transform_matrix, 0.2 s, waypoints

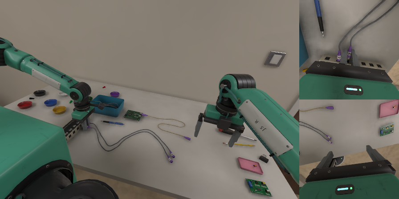R 462 -470 987, 0 0 -100, 0 -100 0, 110. L 472 107 819, 1 0 -100, -100 -8 -1, 12. Base. Camera 15 -333 1346, 84 22 -50, 31 -95 10
right matrix: 1.000 -0.001 -0.002 0.462 -0.001 -1.000 0.001 -0.470 -0.002 -0.001 -1.000 0.987; gripper: 0.110
left matrix: 0.083 -0.996 0.015 0.472 -0.997 -0.083 -0.001 0.107 0.002 -0.015 -1.000 0.819; gripper: 0.012
base: 0.000 0.000 0.000

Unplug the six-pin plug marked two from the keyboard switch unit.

right matrix: 1.000 -0.001 -0.001 0.462 -0.001 -1.000 0.000 -0.471 -0.001 0.000 -1.000 0.987
left matrix: 0.084 -0.996 0.017 0.470 -0.996 -0.084 -0.004 0.096 0.005 -0.016 -1.000 0.817; gripper: 0.000
